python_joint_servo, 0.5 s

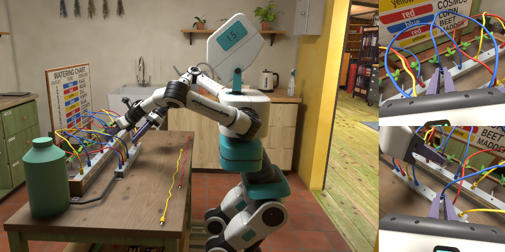R joints 121 37 -126 115 59 -36 70, 568 -79 88, 64 35 -69, 48 -88 0, 12. L joints 118 16 -124 88 67 -35 72, 676 9 126, 73 -29 -62, -37 -93 1, 12. Torso joints 235. Base. Camera 242 1375 570, 3 -96 -27, -100 -4 1
right.servo_j([2.120, 0.646, -2.207, 2.010, 1.026, -0.634, 1.227])
right.gripper.move(0.012)
left.servo_j([2.057, 0.287, -2.168, 1.536, 1.162, -0.607, 1.264])
left.gripper.move(0.012)
torso.move(0.235)
base.move(0.000, 0.000, 0.000)

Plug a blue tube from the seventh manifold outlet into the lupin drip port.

right.servo_j([2.109, 0.647, -2.205, 2.015, 1.002, -0.642, 1.240])
right.gripper.move(0.000)
left.servo_j([2.050, 0.283, -2.170, 1.538, 1.142, -0.612, 1.280])
left.gripper.move(0.000)
